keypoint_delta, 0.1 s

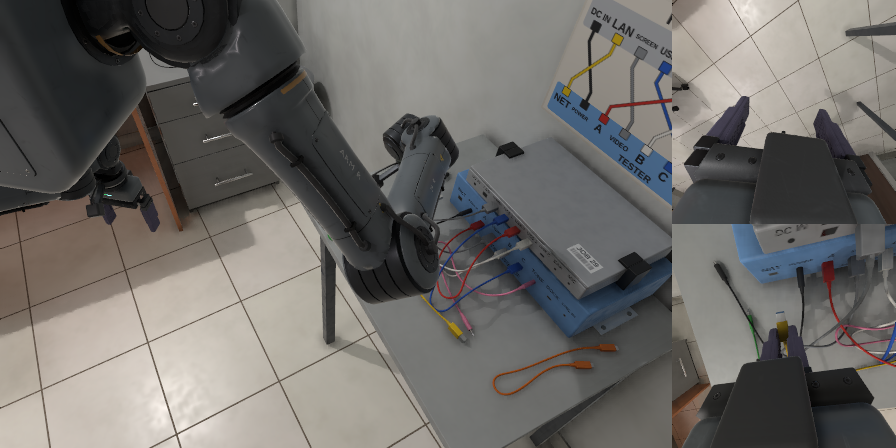R 206 734 685, 35 92 16, 43 -1 -90, 14. L -444 784 660, 0 100 0, 98 0 -19, 94. Base. Camera 1604, 1 77 64, 100 -1 0

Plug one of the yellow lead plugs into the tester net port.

R524525513507500490495500515 L500500500500500499500500500 B500500500
